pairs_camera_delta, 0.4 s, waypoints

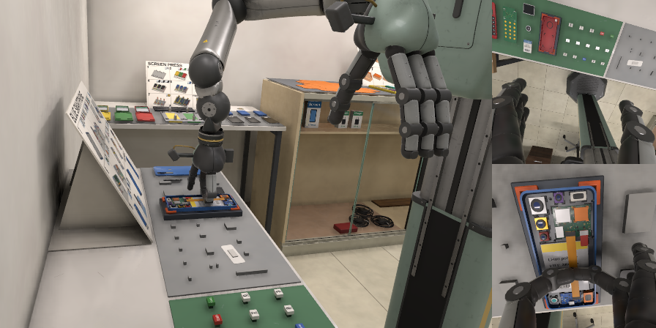R -99 88 1007, -11 93 34, -30 -36 88, 0, tips 0 -7 127, 23 85 142, 0 4 129, -23 85 143. L 155 -45 491, -9 95 30, -44 -31 84, 126, tips 0 76 145, 23 -74 147, 0 -74 147, -23 -74 147. Base. Camera 1282, 9 -95 -30

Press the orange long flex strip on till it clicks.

R: position x=+5 y=-27 z=+23 rotation rx=-0.8 ry=+0.8 rz=-0.3 grip=+1 thumb thumb_x=+0 thumb_y=+0 thumb_z=-3 index index_x=+0 index_y=+7 index_z=-5 middle middle_x=+0 middle_y=-5 middle_z=-6 ring ring_x=+0 ring_y=+8 ring_z=-5 | L: position x=-1 y=+0 z=+0 | base forward=+0 left=+0 turn_left=+0.0
